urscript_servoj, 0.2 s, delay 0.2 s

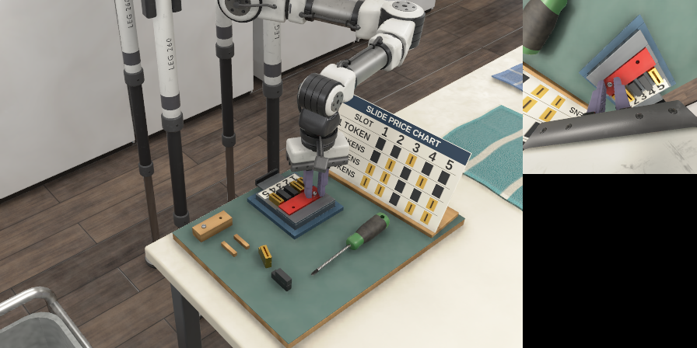R joints -43 87 88 112 -89 -93 -50, 684 -105 61, -1 1 -100, -33 -94 0, 16. Torso joints 663. Camera 1483 -721 915, -66 41 -63, 52 85 0
servoj([-0.7475, 1.5226, 1.5351, 1.9631, -1.5460, -1.6303, -0.8792])
rq_move(219)
set_torso([0.663])

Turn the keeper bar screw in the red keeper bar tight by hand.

servoj([-0.7464, 1.4790, 1.5059, 1.9663, -1.5128, -1.6714, -1.8513])
